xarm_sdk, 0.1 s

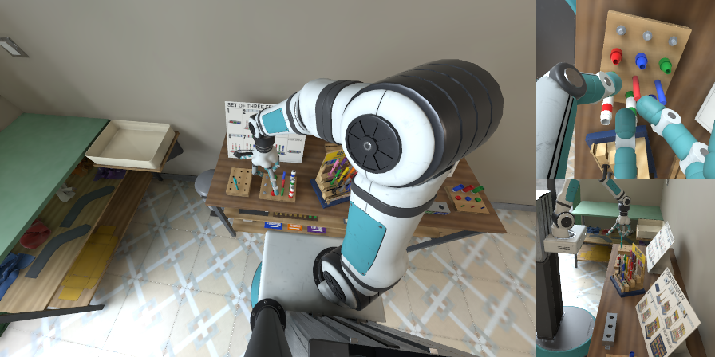R 422 249 210, 0 -1 -100, 72 -69 1, 20, tips 0 -19 146, 112 -36 130, 10 14 146, -11 15 146, -113 -36 129. Base. Camera 9 195 844, 51 5 -86, 10 -99 0
arm.set_servo_cartesian([422.4, 249.1, 209.7, 179.6, 0.5, 46.2])
arm.set_gripper_position(109)
arm.move_thumb(0.0, -18.8, 146.5)
arm.move_index(111.8, -36.4, 130.2)
arm.move_middle(10.2, 14.3, 146.4)
arm.move_ring(-10.7, 14.6, 146.5)
arm.move_little(-112.6, -36.4, 129.5)
base.move(0.0, 0.0, 0.0)

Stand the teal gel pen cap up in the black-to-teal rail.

arm.set_servo_cartesian([417.7, 308.1, 193.7, 180.1, 0.0, 59.2])
arm.set_gripper_position(110)
arm.move_index(113.3, -37.1, 128.6)
arm.move_middle(10.0, 14.1, 146.4)
arm.move_ring(-10.6, 14.2, 146.6)
arm.move_little(-112.7, -36.4, 129.7)
base.move(0.0, 0.1, 0.0)
